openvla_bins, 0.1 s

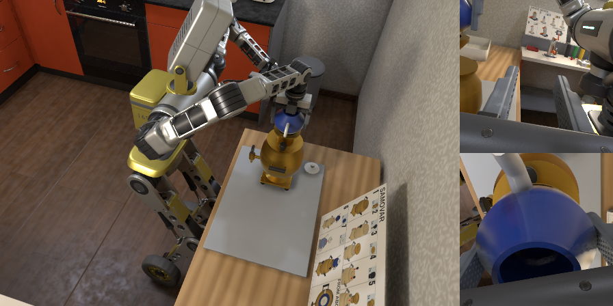R 205 -106 1343, -4 68 73, 96 23 -15, 102. L 96 -232 1494, -36 58 -73, -93 -30 22, 40. Base. Camera 1202, 5 -68 -73

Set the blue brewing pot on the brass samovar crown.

128 129 129 128 128 128 212 128 128 128 128 128 128 92 128 128 128
